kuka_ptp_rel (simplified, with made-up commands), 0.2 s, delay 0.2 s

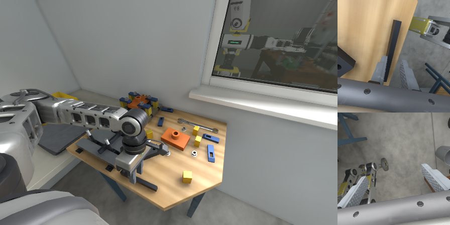R joints 116 101 -94 125 -81 111 -150, 269 -419 206, 0 0 -100, -7 -100 0, 110. L joints 69 66 -86 140 87 -90 -13, 227 212 53, -25 -1 -97, -97 -6 25, 27. Torso joints 431. Base. Camera 118 37 457, 71 34 -61, 43 -90 0

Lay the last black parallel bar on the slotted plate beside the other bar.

R: PTP_REL {A1 0.00, A2 0.06, A3 -0.01, A4 0.02, A5 -0.02, A6 -0.01, A7 -0.04}
L: PTP_REL {A1 -2.19, A2 -0.52, A3 -1.43, A4 -1.22, A5 -3.19, A6 1.62, A7 -0.58}
